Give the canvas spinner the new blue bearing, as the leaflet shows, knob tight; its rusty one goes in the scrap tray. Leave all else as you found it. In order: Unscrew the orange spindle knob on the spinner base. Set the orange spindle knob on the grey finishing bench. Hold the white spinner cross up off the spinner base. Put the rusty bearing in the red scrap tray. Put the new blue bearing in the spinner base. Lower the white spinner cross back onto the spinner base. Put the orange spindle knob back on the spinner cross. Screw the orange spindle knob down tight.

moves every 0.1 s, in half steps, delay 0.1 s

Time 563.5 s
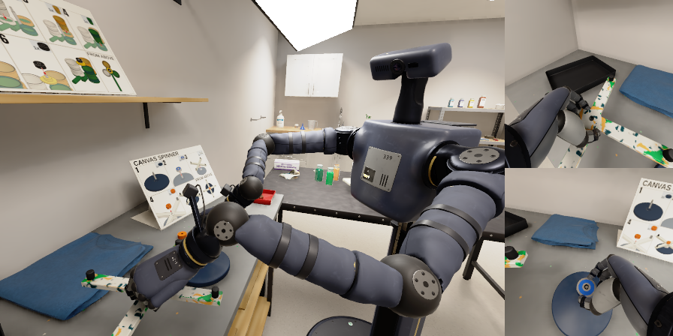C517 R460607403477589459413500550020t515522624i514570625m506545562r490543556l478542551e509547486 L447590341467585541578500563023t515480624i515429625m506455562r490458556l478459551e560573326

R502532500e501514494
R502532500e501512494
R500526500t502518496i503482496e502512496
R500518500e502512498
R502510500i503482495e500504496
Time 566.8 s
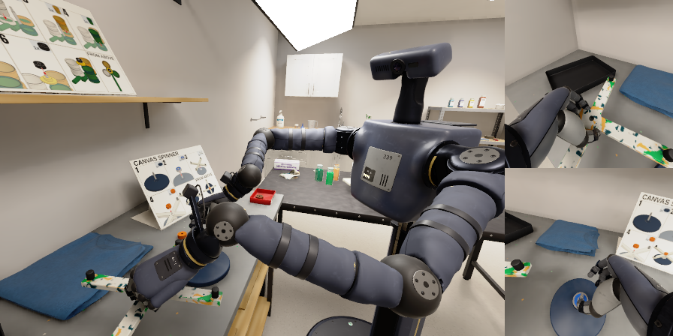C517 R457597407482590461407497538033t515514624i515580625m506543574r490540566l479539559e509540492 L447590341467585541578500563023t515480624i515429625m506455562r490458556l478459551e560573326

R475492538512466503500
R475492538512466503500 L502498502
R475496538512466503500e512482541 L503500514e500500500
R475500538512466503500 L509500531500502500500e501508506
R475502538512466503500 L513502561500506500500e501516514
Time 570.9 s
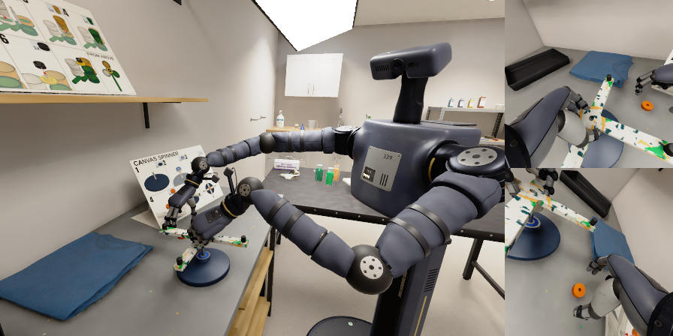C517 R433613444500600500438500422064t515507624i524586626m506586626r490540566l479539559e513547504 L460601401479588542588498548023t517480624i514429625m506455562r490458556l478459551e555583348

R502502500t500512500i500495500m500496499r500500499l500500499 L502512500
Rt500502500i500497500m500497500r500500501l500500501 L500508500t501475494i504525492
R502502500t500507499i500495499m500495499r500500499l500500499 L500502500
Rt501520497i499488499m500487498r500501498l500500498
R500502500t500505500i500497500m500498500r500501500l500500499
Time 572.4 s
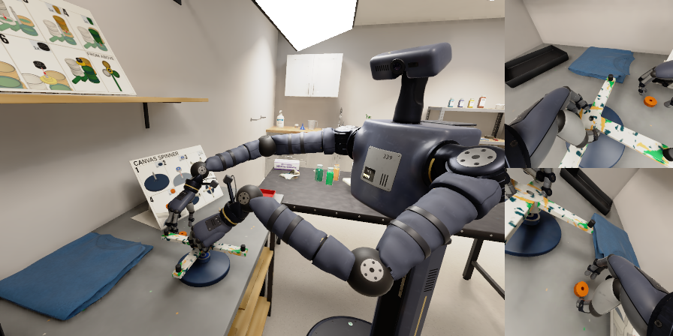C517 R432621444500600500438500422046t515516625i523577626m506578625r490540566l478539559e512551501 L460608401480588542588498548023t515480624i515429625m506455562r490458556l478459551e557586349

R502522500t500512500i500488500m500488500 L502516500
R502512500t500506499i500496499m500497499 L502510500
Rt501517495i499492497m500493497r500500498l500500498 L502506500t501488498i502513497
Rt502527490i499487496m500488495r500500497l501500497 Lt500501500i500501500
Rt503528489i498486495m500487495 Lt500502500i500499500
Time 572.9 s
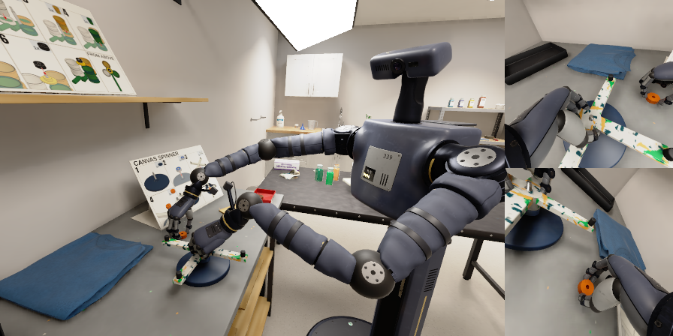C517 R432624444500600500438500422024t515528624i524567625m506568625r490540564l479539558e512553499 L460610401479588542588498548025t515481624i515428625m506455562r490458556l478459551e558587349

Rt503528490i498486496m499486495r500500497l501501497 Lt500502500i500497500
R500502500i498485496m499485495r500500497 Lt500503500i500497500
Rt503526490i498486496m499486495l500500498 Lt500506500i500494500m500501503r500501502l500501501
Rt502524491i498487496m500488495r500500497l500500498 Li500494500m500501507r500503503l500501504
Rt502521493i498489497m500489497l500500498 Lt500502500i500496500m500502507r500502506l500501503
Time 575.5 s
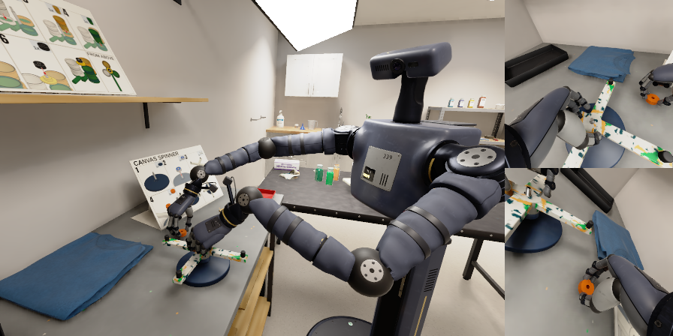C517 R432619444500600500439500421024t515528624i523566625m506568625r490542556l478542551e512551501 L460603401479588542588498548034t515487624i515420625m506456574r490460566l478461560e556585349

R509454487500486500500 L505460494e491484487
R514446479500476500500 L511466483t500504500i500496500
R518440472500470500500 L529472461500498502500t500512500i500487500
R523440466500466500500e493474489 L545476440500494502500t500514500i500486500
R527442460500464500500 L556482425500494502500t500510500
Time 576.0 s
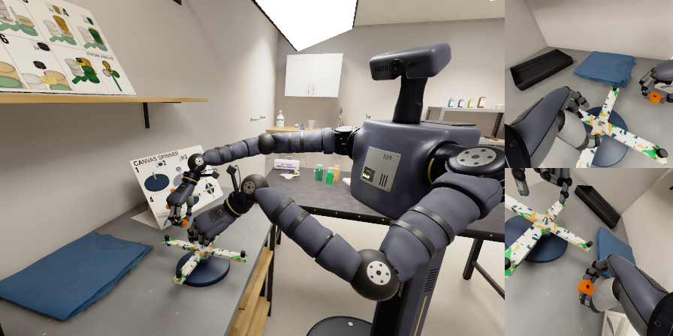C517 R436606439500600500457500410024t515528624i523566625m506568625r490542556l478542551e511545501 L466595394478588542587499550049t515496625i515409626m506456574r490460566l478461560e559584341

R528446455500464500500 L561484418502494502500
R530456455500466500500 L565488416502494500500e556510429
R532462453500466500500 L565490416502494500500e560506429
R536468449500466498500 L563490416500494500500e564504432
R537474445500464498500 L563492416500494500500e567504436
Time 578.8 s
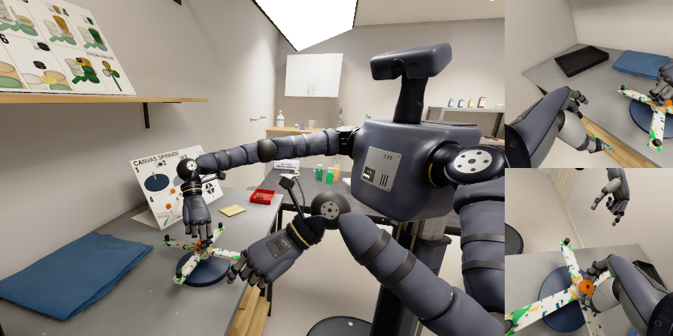C517 R460604403500600500541500409024t515528624i523566625m506568625r490542556l478542551e508548471 L495590355471587540581500559055t515501625i515406625m506456574r490460566l478461560e590587310

R500504500
hold
hold
R500502500500512500500
R500502500500528502500
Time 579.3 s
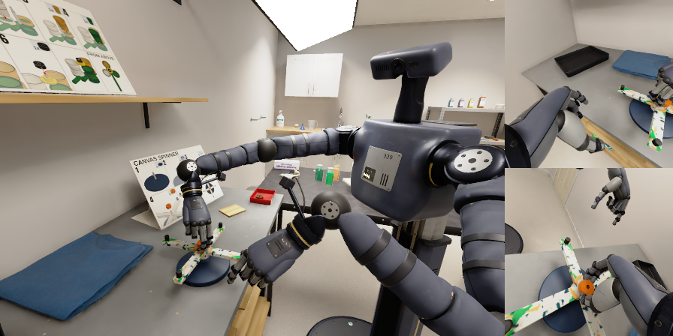C517 R460604402500600500535500406024t515527624i523566625m506568625r490542556l478542551e508548472 L495590355471587540581500559055t515501625i515406625m506456574r490460566l478461560e590587310

R500502500500554502500e498490574
R500502500500578500500e499470582
R500502500500584500500
R500502500500574500500
R500502500498566500500
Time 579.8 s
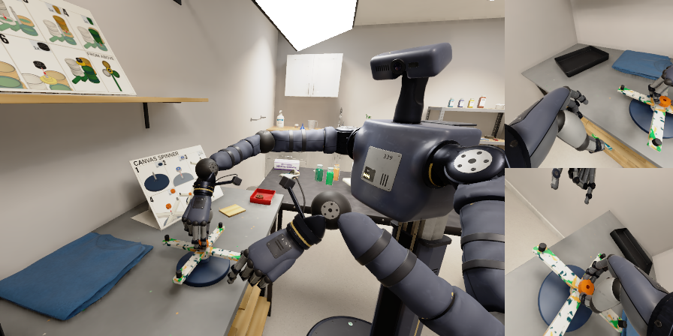C517 R460604402499600501471501404024t515527624i524566625m506568625r490542556l478542551e508540489 L495590355470587540581500559055t515501625i515406625m506456574r490460566l478461560e590587310

R500502500498564500500e500438504
R500502500500564500500
R500504500500562498500e501460486
R500504500500562498500e499498492
R500504498500568498500e497528492
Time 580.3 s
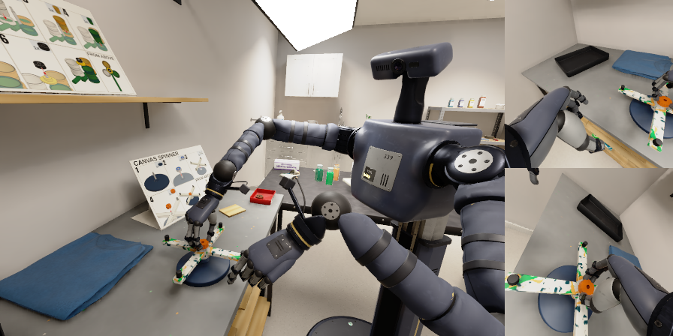C517 R461604402500600500428500431024t515528624i524566625m506568625r490542556l478542551e509530488 L496590354470587540581500559055t515501625i515406625m506456574r490460566l478461560e590587310

R498504498500586500500e494544474
R498502500500604500500
R498502500500612500500
R496502500502614500500
R496502500502614500500e505514391
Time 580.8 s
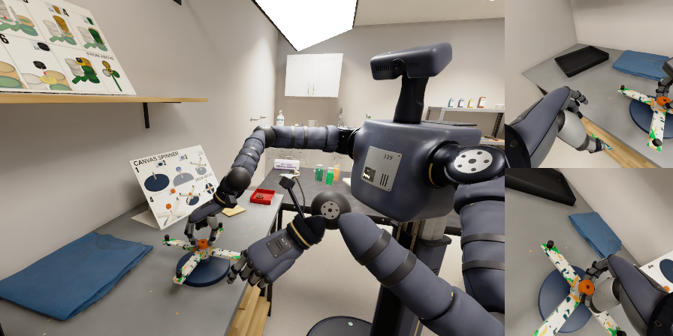C517 R460605401499600500401499515024t515527624i524565625m506567625r490542556l478542551e508537474 L495590354470587540581500559055t515501625i515406625m506456574r490460566l478461560e590587310

R496502500500614500500
R498502502500612498500e523520390
R498502502500602498500t502514497i499494499m500494498
R500502502502574498500t501504499i500499499m500498499
R502502502502534498500t501499500i500501500m500501500e517522462
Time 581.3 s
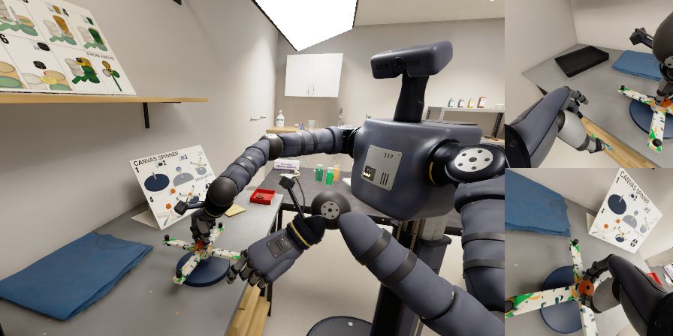C517 R459604402499600500452500588025t514526624i523565625m506568625r490542556l478542551e513542447 L495590354471587540581500559055t515501625i515406625m506456574r490460566l478461560e590586310

R502504502500478498500t501498500i500503500m500502500
R504504502500434500500t501497500i500503500m500503500
R504500502500410500500t500496500i500505500m500504500r500500501
R504500502500402500500t500495500i500505500m500504500r500498503l500499504e479474600
R504500502500398498500i500504500r500498506l500499503
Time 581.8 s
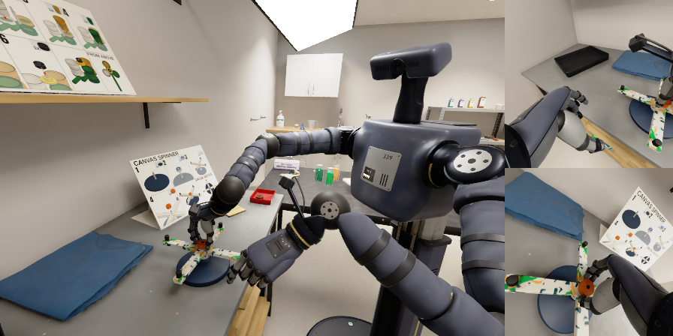C517 R460605402499600500409499541037t515521624i524572625m506573625r490541558l478541553e509540464 L495590355470587540581500559055t515501625i515406625m506456574r490460566l478461560e590587310

R504500500500398498500t500498500r500499504l501498506
R502498500500398500500e498488593
R500500502498398500500r500500502l500500503
R502500502498404498500l500500502
R500500502498412498500r500500502e505498554
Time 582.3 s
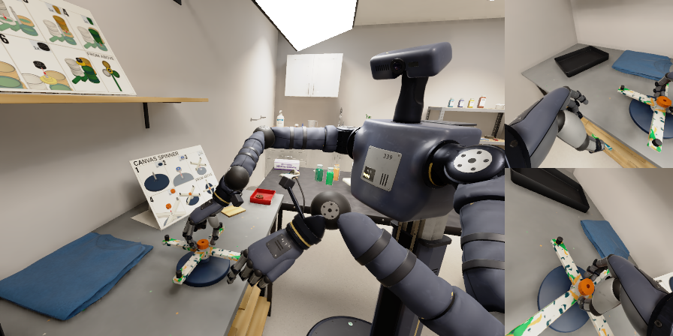C517 R461605402500600501412500452039t515519624i524573625m506574625r490540563l478540558e508538487 L495590355471587540581500559055t515501625i515406625m506456574r490460566l478461560e590587310

R500498500498418500500r500500502
R498498500498426500500r500500502l501500501
R498498500498432500500r500500502
R498498502500434500500
R498498502500434500500
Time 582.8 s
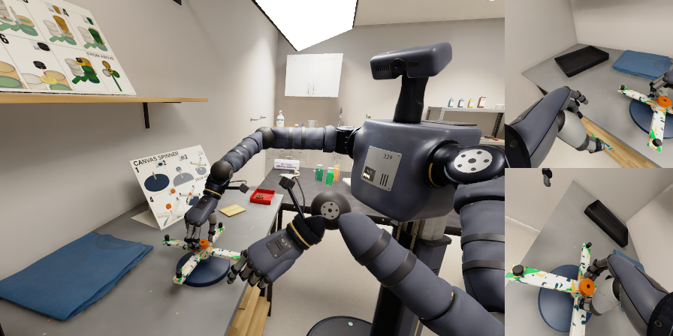C517 R460605402500600501460500408039t515519624i524573625m506574625r490540566l479539560e509541492 L495590355471587540581500559055t515501625i515406625m506456574r490460566l478461560e590587310

R498500500500430500500e502560478
R498500498500424500500t500505500i500496500m500496500e502572454
R500502500500414500500
R500502502500416500500m500496500
R500500500500436500500t500504500i500496500m500496500
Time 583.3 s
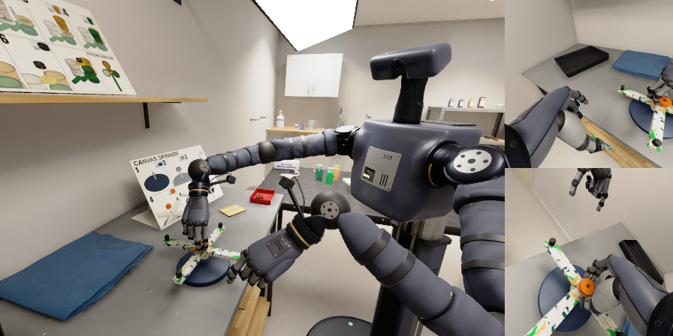C517 R460605403500600500524500403031t515524624i524570625m506571625r490540566l479539560e509553478 L495590355471587540581500559055t515501625i515406625m506456574r490460566l478461560e590587310

R502500500500466500500t500504500i500501500m500501500
R500498502500498502500
R498498502502528502500t500510498i499496500m500495499l500500499
R500500502502560500500t502524492i499487497m500487496r500500497l500500497
R502500500500582500500t504536484i498480494m500480492
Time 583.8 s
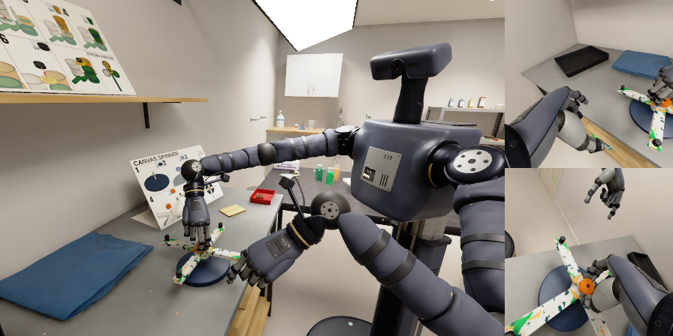C517 R460605403500600501509501400025t515528624i524568625m506569625r490540564l479539558e509553480 L495590355471587540581500559055t515501625i515406625m506456574r490460566l478461560e590587310

R502500500498586500500t504533486i498483495m499482493r500500497
R502500500498582500500t504531487r500500497l501500498
R502498498498576500500t503528489i498485496m499483494l501501498e499460534
R500500498500574500500t503525491i498486496m500485495r500500497l501501498
R500500498500574500500t502522493i498489497m500487496r500500497l500500498
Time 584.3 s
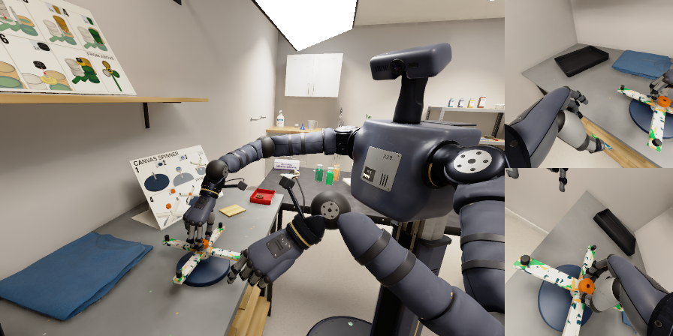C517 R460605402500600500440500420024t515529624i524567625m506569625r490540560l479540555e510547493 L495590355471587540581500559055t515501625i515406625m506456574r490460566l478461560e590587310

R502500498500574500500t502518494i498491497m500489496l500500498
R500500498500580500500t501515496i499492498m500491497r500501497l500500498
R500500500500590500500t501513496i499493498l500501498
R500500498500600500500t502514496
R498500498500608500500t502516495i498492498m500490497r499501499l500501499e495506418
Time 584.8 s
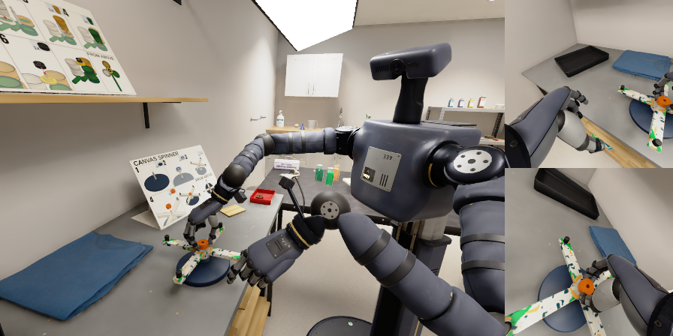C517 R460605402500600500402500479025t515528624i524567625m506569625r490541557l479541552e508547485 L495590355471587540581500559055t515501625i515406625m506456574r490460566l478461560e590587310

R498500498500612500500t502519494i498491497m500489496
R498500500500614500500t502521493i499490497r499502499e504508389
R498500500500612500500t502522493m499489496
R498500500502608500500t502523493
R500500500502596498500t502516496i499494499m500493498
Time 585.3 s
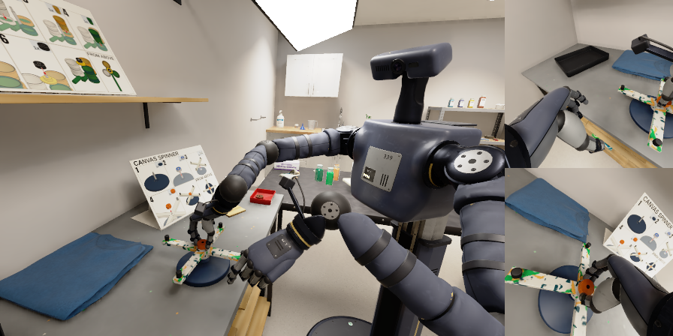C517 R460605402499600499430500572024t514527624i524566625m506568625r490543556l478541551e511550457 L495590355470587540581500559055t515501625i515406625m506456574r490460566l478461560e590587310

R500500500500568498500t501504500i499499500m501498500r500499500
R502500502500540498500t501499500i500502500m501501500
Rt501497500i500503500m500502500
Rt501497500i500504500m500503500
R502500500500502500500t501495500i500505500m500504500r500500501l500500501
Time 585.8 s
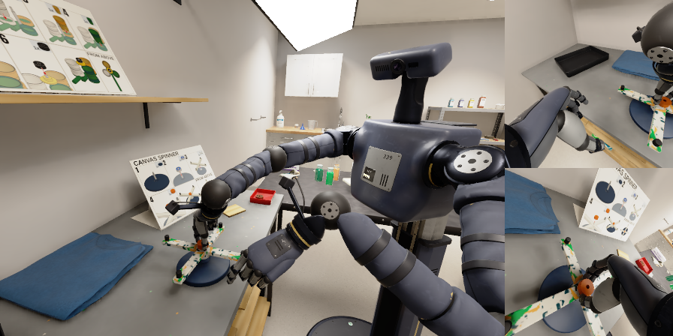C517 R460605402500600500459500591031t515524624i524569625m507571626r490542556l478541551e515550446 L495590355471587540581500559055t515501625i515406625m506456574r490460566l478461560e590587310

Rr500500503l500500503
R500500500500500500500t500497500r500499503l500499503
Rr500499506l501498505
Rl501498504
R498500500r500500504l500500503
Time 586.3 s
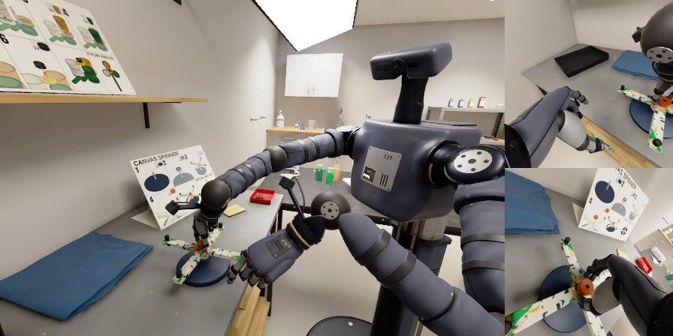C517 R460605402500600500459500591038t515520624i524573625m507574626r490541562l478539557e515550445 L495590355471587540581500559055t515501625i515406625m506456574r490460566l478461560e590587310

Ri499501500r500500502l500500502
Rr500500502
Rr500500502
Rl501500501
R500500500500498500500
R500500500500474500500r500499501e487494531
R500500500500438500500
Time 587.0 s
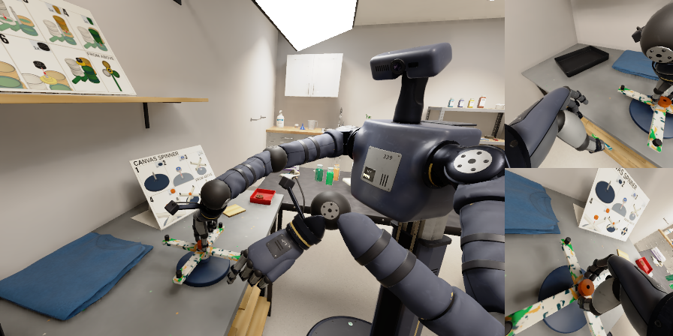C517 R459605401500600500452500588039t515520624i523574625m507574626r490541566l479539559e514550447 L495590354470587540581500559055t515501625i515406625m506456574r490460566l478461560e590587310

R500500502500416500500
R502500504500406500500e475488601
R502500502500400500500
R504500502500398498500
R502500500500398498500e496488595
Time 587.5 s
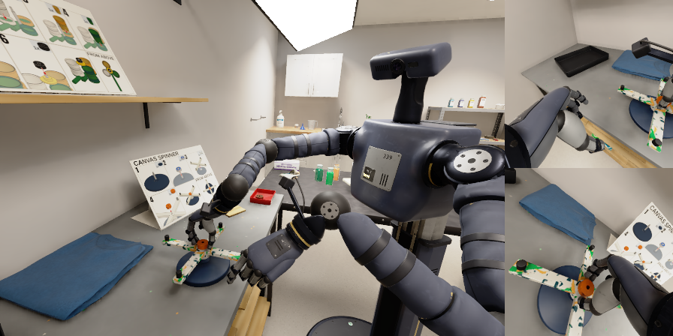C517 R460605402500600501404499529039t515520624i523574625m507574626r490540566l479539559e508547474 L495590355471587540581500559055t515501625i515406625m506456574r490460566l478461560e590587310

R500498502498398500500
R500498502498402500500
R500498502498406500500e507492562
R498500500498412500500
R496498500498420500500e504490526
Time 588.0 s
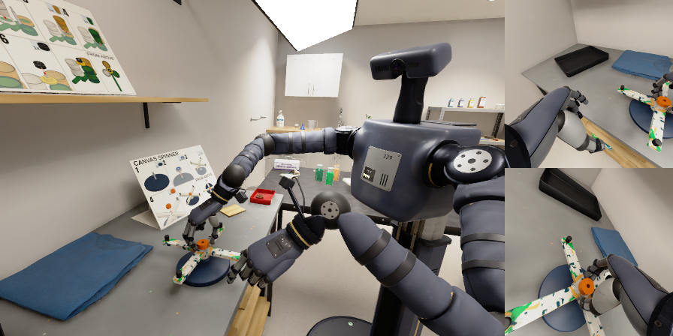C517 R460606402499600501423500436039t515520624i523574625m507574626r490540566l479539559e509545492 L495590355471587540581500559055t515501625i515406625m506456574r490460566l478461560e590587310

R498498500498426498500
R496496502500430498500
R498500500500430500500
R498500500498428500500
R498500500500424500500t500505500i500493500m500494499e500544450
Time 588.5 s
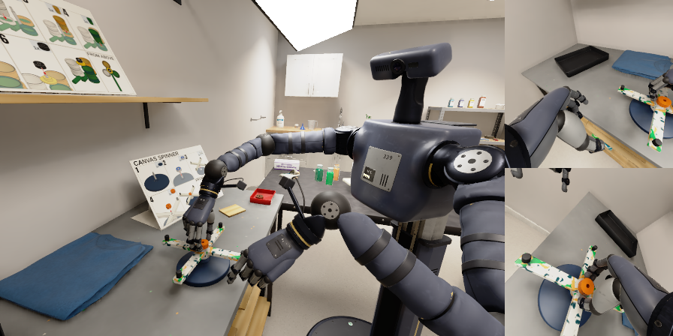C517 R460605402500600500479500402039t515520624i523574625m507574626r490540566l479539559e509549490 L495590355470587540581500559055t515501625i515406625m506456574r490460566l478461560e590587310

R498500500500416500500i500491500
R500502500500416500500t500505500i500496500m500494500
R500500500500438500500t500504500i500501500m499500500
R502500502500466500500t500504500
R502498502500498502500t500510498i500494499m500496499r500500499
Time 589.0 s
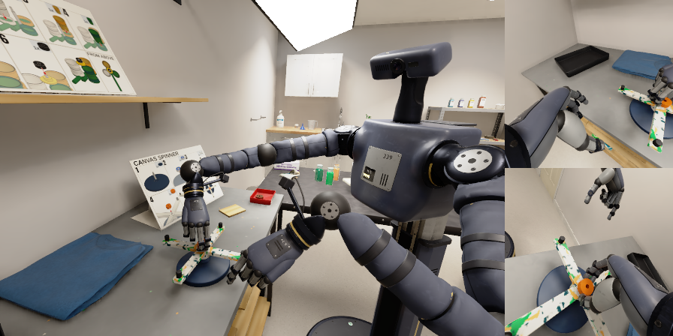C517 R460605402500600500538500408029t515525625i523570625m506569625r490540566l479539559e509553471 L495590354471587540581500559055t515501625i515406625m506456574r490460566l478461560e590587310

R500498502502528502500t502522493i499487497m500488496r500500497l500500497
R498500502502560500500t503528489i498484496m500484494
R500500502500582500500t503523492i498488497m499487495r500500497
R502500502498586502500t504525491i498485496m499486495r500500497l501501498
R500500500498580500500t504526491m499485495r500500497l501501498e503476556
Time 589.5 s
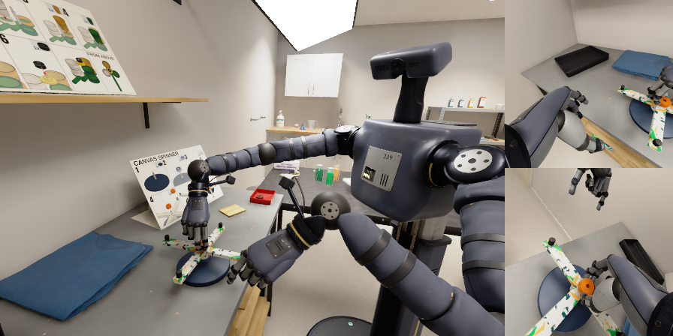C517 R460605402500600501493501400025t514528624i524568625m506568625r490540563l479540557e510554488 L495590355471587540581500559055t515501625i515406625m506456574r490460566l478461560e590587310

R500498500498576500500t504523492i498486496m500487495r500500497l501501498
R500500500500574500500t504522493i498488497m500488496r500500497l500500498e498466518
R502500500500572500500t503518495i498489498m500491497l500500498
R502500500500572500500t503517495i499490498r500501497l500500498
R500500498500580500500t503516496m500491497l500501498
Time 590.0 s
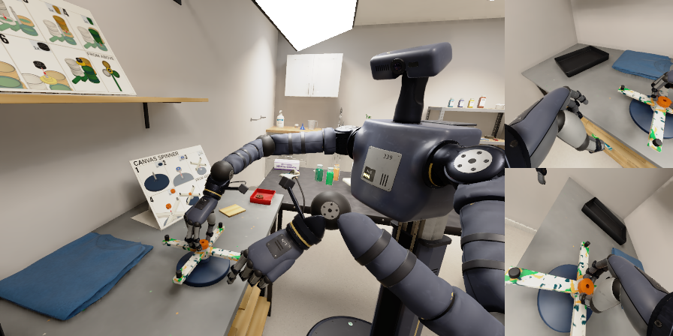C517 R460605402500600500426500432025t515527624i524568626m506567625r490540558l479541553e510547493 L495590355470587540581500559055t515501625i515406625m506456574r490460566l478461560e590587310

R500500498500590500500t503514496i499491497m500492497e492496457
R500500498500598500500t502513497i498492498m500493498r500501499l500501499
R500500498500606500500t502512497i498493498m500494498
R500500498502612500500t502513497r500502499e497506400
R498500498502614500500
